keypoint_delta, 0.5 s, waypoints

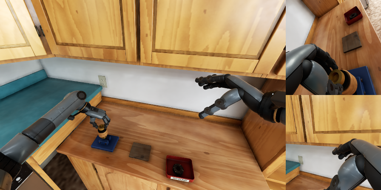R 177 209 304, -65 64 42, 20 -38 90, 96, tips 17 -13 122, 29 106 123, 6 107 125, -18 107 121. L -247 560 508, 0 100 1, -99 0 -15, 31, tips 17 -22 123, 26 -70 125, 6 -69 124, -14 -43 56. Base. Camera 723, 0 56 83, 100 0 0

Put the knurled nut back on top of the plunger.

R500500499 L500501500493500497505501498t501503500i500496500m500497500r500501501 B500500500
